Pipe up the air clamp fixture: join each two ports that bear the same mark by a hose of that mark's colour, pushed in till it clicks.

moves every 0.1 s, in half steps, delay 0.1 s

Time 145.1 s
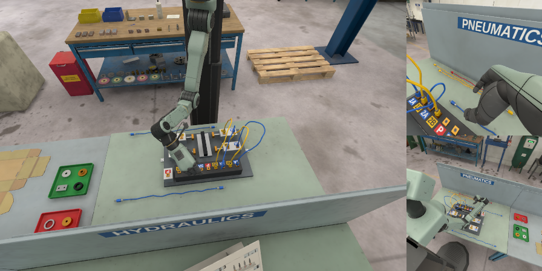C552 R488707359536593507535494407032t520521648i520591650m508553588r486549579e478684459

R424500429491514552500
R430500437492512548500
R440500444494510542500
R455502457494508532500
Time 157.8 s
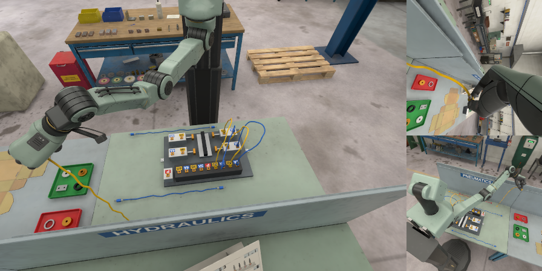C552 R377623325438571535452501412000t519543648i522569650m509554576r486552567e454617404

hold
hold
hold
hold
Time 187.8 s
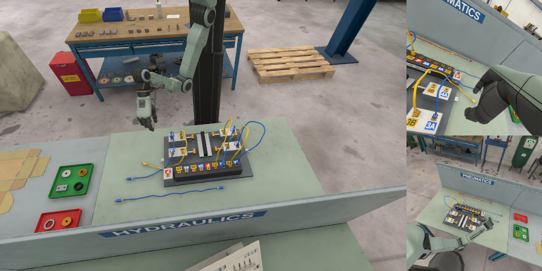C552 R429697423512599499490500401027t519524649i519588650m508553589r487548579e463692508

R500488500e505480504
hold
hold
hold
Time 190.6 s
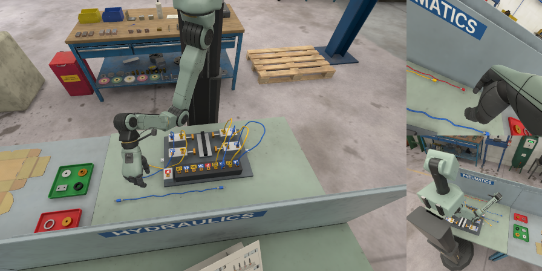C552 R436693341513599500498500400027t519524649i519588650m508553589r487548579e463687429

hold
hold
hold
hold
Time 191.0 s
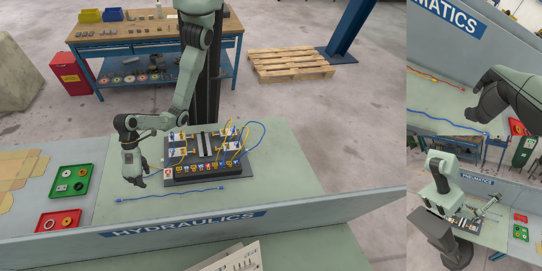C552 R435693341513599500498500400027t519524649i519588650m508553589r487548579e463687429

hold
R501502496
R504508483499498510500
R508516468499496520500
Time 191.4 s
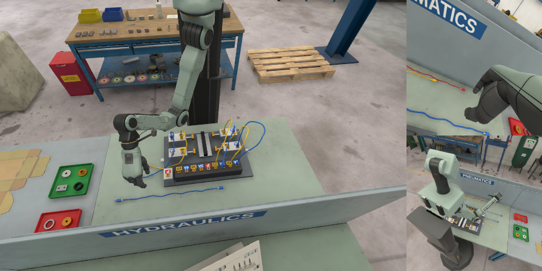C552 R435694339510600500499500400027t519524649i519588650m508553589r487548579e464687429

R515526448498496530500
R519534430496494539500
R523542420496492546500
R522548417495492550500
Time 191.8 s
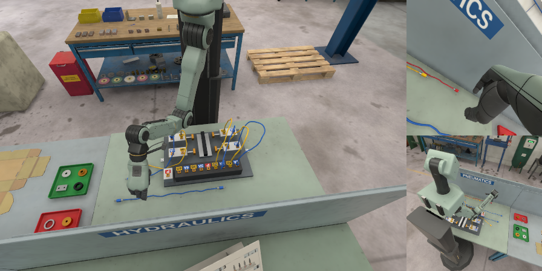C552 R438701325483598498504499400027t519524649i519588650m508553589r487548579e471687424

R521556421493492552500
R518566432493492552500
R514584449492492550500
R511598465490492549500
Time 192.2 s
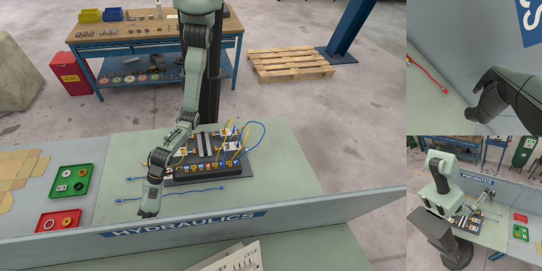C552 R440716309447585493510498401027t519524649i519588650m508553589r487548579e481688424

R509598474491492542500
R508590478493494533500
R506570487495496522500
R502548494495496512500
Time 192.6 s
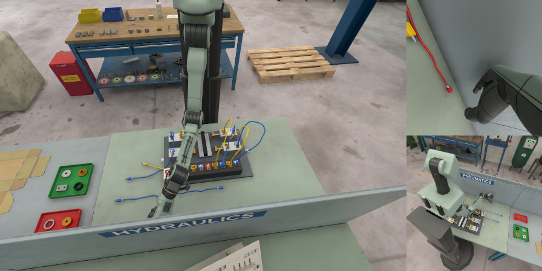C552 R441734304428568488514497401027t519524649i519588650m508553589r487548579e486690426

R501524498
R500508500
hold
hold
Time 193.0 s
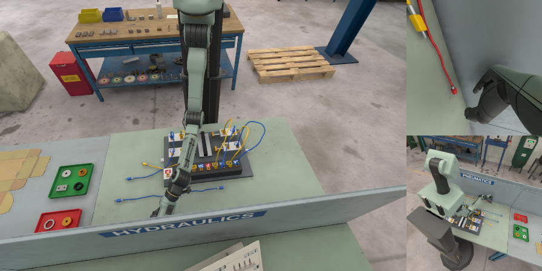C552 R441737304427567486515496401027t519524649i519588650m508553589r487548579e486690426

R500510500t500498500i500501500
R500522500t500495500i500505500
R499524502500502500500t500491500i500508500
R500524503t500490500i500510500
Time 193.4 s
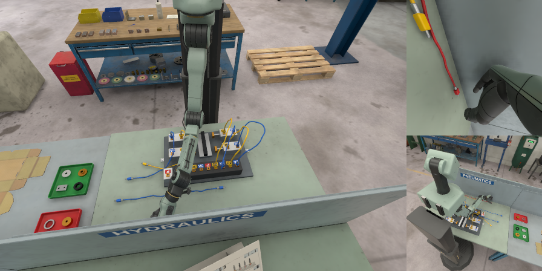C552 R440741304427567487515496401034t519520649i519593650m508553589r487548579e486690426

R502524501
R500524500
R499524502
R499522502
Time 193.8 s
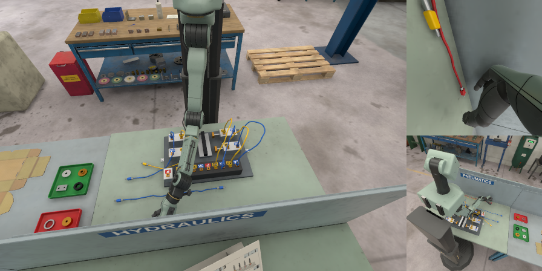C552 R441746304427567487515496401044t519513649i519600650m508553589r487548579e486689425

R500522500
R500522500500502500500
R500526500
R500526500
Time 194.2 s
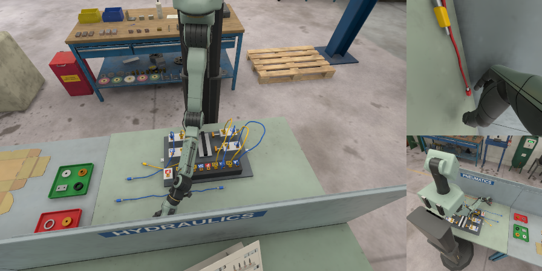C552 R440751304427567487514496401044t519513649i519600650m508553589r487548579e486689424

R500516500
hold
hold
R502502501t501504500i500498500
R500506500t501507500i500495500
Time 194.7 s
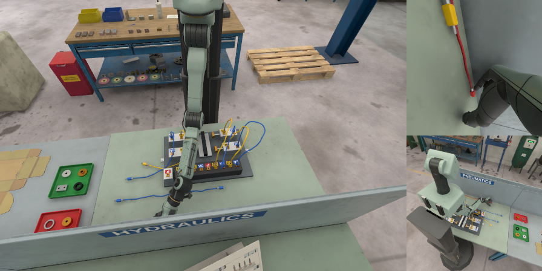C552 R440753304427567487514496401044t519513649i519600650m508553589r487548579e486688423

Rt500510500i500491500
R500502500t501511500i500489500
Rt501511500i500489500
Rt501510500i501489500
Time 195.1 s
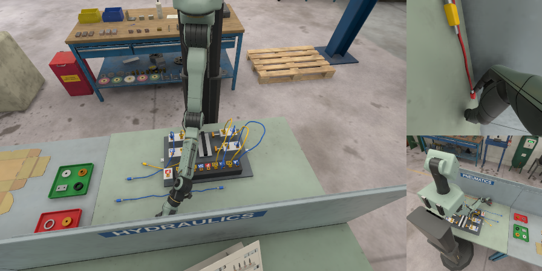C552 R440754304427567488514496401026t518525649i519588650m508553589r487548579e486688422

R500502500t501510500i501489500
Rt501510500i501489500
Rt501511500i501489500
Rt502503500i500499500
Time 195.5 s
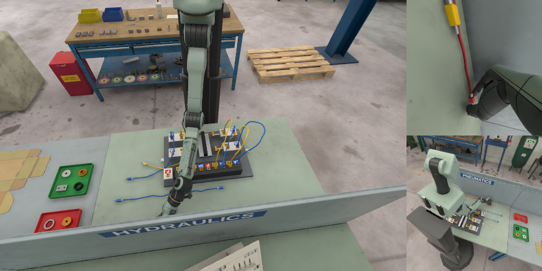C552 R441754304427567487514496401008t518537649i521575650m508553589r487548579e486688422

Rt503516495i503483495m500500498r500500499
Rt505533486i507466485m500500496r500500497
Rt507545476i510455474r500500496
R499502502t507543477i509458475m500500496
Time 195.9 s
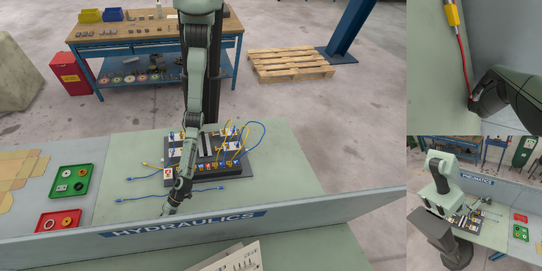C552 R441754304427567487514496401000t518543647i522569649m508553586r487548577e486688422

Rm500500496r500500497
Rm500500496r500500497
R500504500t510540480i509460477m500500496r500500497
Rt510537482i508462479m500500496r500501497
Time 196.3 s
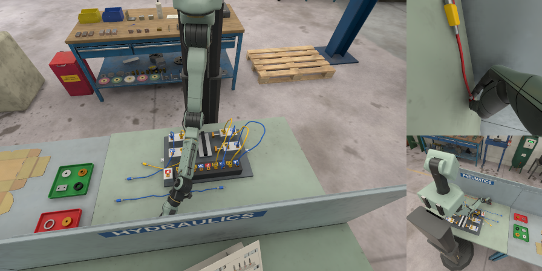C552 R441754304427567487514496401000t516544647i522569649m508553581r487548573e486688422

Rt510535484i507465482r500501497
Rt510533485i507467483m500500497r500501497
Rt509531486i506468484m500501497r500501497
Rt509530487i506470486r500501498
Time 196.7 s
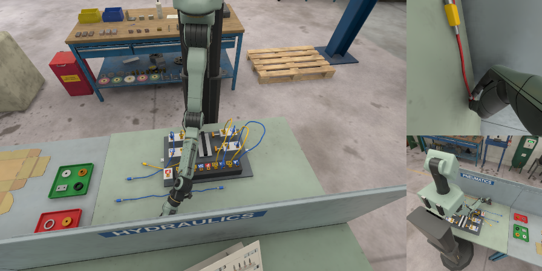C552 R441754304427567487514496401000t516544647i522569649m509553578r487549569e486688422

Rr500502499
Rt509529488i505471486r500502499
Ri506471487
R500494500t510533485i507467484
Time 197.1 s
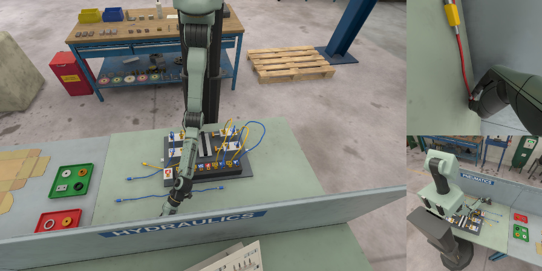C552 R441754304427567487513496401000t517543647i522569649m509554576r486552567e486688422

R500474500t510534484i507466483
R498444499501502498500t509533485i506468484
R496418502501504498500t508526490i505475489m500500499r500500499
R495400503500508500500t507519494i503481493m500501498r500501498
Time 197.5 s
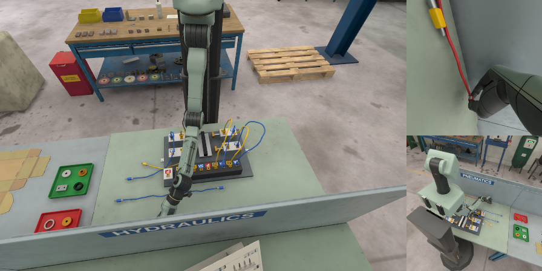C552 R440743304427567489512496401000t518543647i522569649m509554576r486552567e486689425

R495390503501510498500t508520493i504480492m500500499r500500499
R495384503501512498500t507525490i505477490
R492382504501512498500t506529488i505473488m500500501r500499501
R492380504501512498500t505532486i501469484
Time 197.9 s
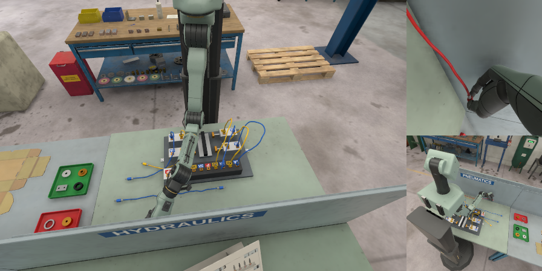C552 R439718306427569494505497400000t519544647i531568650m509554575r487552566e486689424

R491380505501514498500t508534484i498465480m500500501
R492382506501514498500t510534484i504465482
R491382505501514498500i506466482
R491380505501514498500t511535483
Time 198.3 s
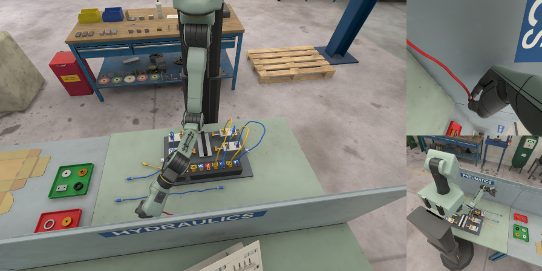C552 R437692308428570501496497400000t518543647i522569649m509554575r486552567e485684416

R491380505503514500500
R491380505503514500500
R491380505501514498500
R491382508501514498500
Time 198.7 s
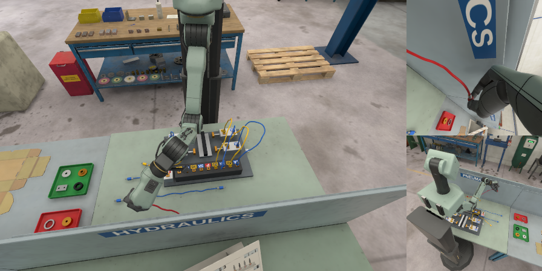C552 R435666309430571508486498401000t520543648i522569649m509554576r486552567e484674404

R491382508501514498500
R492382506501514498500
R491382505500514497500
R485386511498516499500t506530487i505472486
